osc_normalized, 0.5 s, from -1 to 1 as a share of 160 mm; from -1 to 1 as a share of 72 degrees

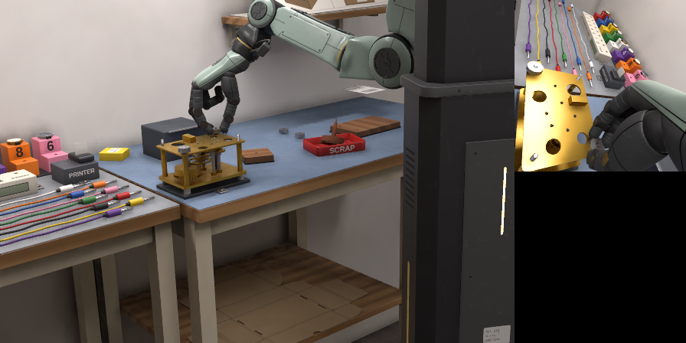R 415 382 112, 0 0 -100, 17 99 0, 12, tips 19 41 148, 31 73 149, 8 72 149, -13 51 68. Base. Camera -1268 537 510, 95 -14 -29, -15 -99 -4

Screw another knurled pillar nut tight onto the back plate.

[0.001, -0.005, 0.004, 0.001, 0.000, -0.045, 1.00, 0.000, 0.003, -0.001, 0.000, -0.002, -0.002, 0.003, -0.001, -0.001, 0.000, 0.000, 0.000, 0.000, 0.000, 0.000]
